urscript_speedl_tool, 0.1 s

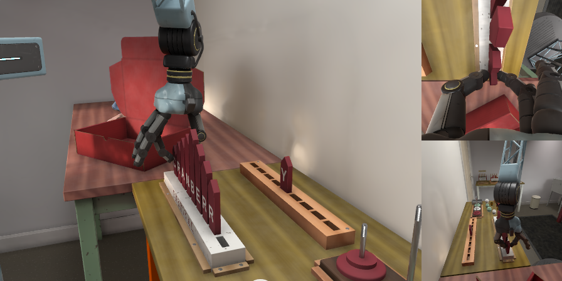R -91 297 907, -8 100 -3, -95 -8 -31, 13, tips 0 -17 175, 30 98 175, 0 19 177, -30 95 176. Base. Camera 385, -1 28 96, 100 3 0

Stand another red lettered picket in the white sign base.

speedl(in_tool([-0.001, 0.006, -0.055, 0.00, 0.00, 0.00]), a=5)
rq_move(201)
set_thumb([0.000, 0.000, 0.000])
set_index([0.000, 0.017, -0.003])
set_middle([0.000, -0.012, 0.008])
set_ring([0.000, 0.029, -0.013])
set_base([0.000, 0.000, 0.00])
